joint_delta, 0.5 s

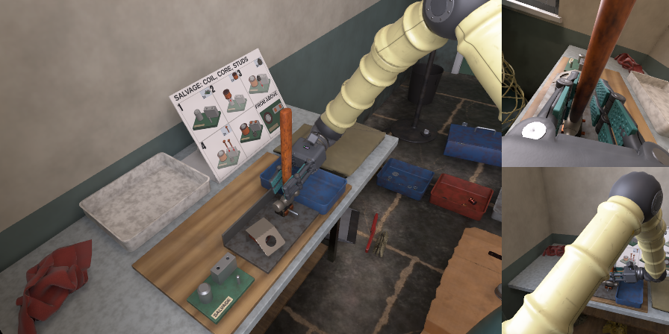R joints 127 0 3 94 -119 89 31, 701 3 116, -42 87 -26, 90 44 0, 29. Torso joints 525. Camera 100 297 718, 74 -26 -62, -39 -92 -8

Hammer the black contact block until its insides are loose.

R499500500499500500500471
